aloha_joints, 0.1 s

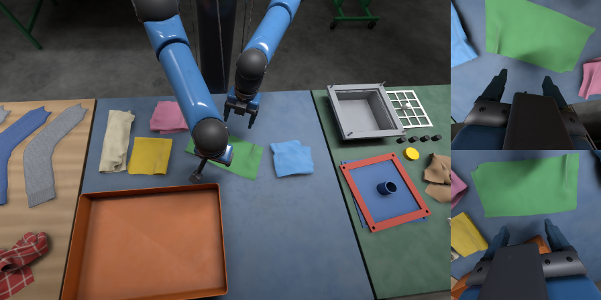R joints -25 28 54 6 -89 -139, 514 11 102, -15 5 -99, 30 96 0, 76. L joints -24 -11 104 -1 -85 7, 371 89 100, 13 -4 -99, -29 -96 0, 76. Torso joints 841. Base. Camera 738 10 704, -39 5 -92, 0 100 6
[-0.423, -0.190, 1.814, -0.017, -1.487, 0.128, 0.81, -0.433, 0.496, 0.934, 0.108, -1.546, -2.418, 0.81, 0.841, 0.000, 0.000, 0.000]

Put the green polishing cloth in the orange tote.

[-0.423, -0.189, 1.830, -0.017, -1.504, 0.126, 0.81, -0.432, 0.492, 0.957, 0.108, -1.565, -2.416, 0.81, 0.823, 0.000, 0.000, 0.000]
